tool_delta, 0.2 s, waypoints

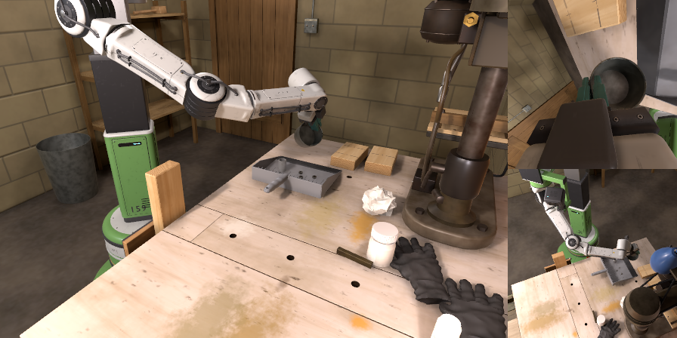R 222 412 1145, 32 79 52, -50 61 -61, 9. Camera 546, 0 46 89, 100 0 0

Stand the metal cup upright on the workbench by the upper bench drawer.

R486490512496506483491
